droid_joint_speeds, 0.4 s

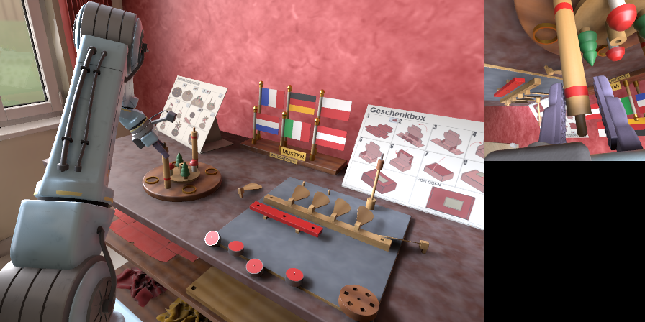R joints -34 39 21 92 -76 74 -81, 516 347 144, 45 -33 -83, 59 81 0, 26. Torso joints 452. Base. Camera -16 -336 500, 74 54 -41, 60 -80 3

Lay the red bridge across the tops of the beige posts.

[0.07, -0.20, 0.01, -0.10, 0.14, 0.18, -0.31, 0.39, 0.000, 0.000, 0.000, 0.000]
